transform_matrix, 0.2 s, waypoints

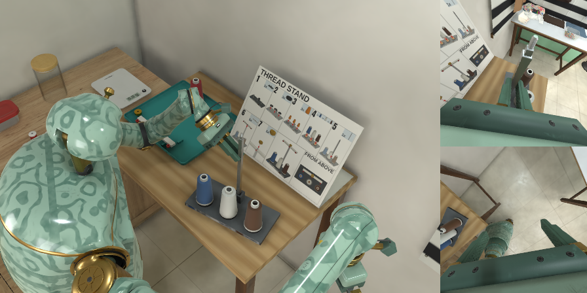R 530 -355 325, 0 0 -100, 0 -100 0, 110. L 487 133 220, 51 -60 -62, -77 -64 0, 11. Base. Camera 168 -726 1236, 20 65 -73, 96 -29 0
right matrix: 1.000 0.000 -0.001 0.530 0.000 -1.000 0.000 -0.355 -0.001 0.000 -1.000 0.325; gripper: 0.110
left matrix: 0.394 -0.768 0.505 0.487 -0.475 -0.641 -0.603 0.133 0.786 -0.002 -0.618 0.220; gripper: 0.011
base: 0.000 0.000 0.000

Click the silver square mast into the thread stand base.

right matrix: 1.000 0.000 0.000 0.530 0.000 -1.000 0.000 -0.355 0.000 0.000 -1.000 0.326
left matrix: 0.400 -0.761 0.511 0.486 -0.472 -0.649 -0.597 0.133 0.786 -0.002 -0.619 0.210; gripper: 0.000
base: 0.000 0.000 -0.001
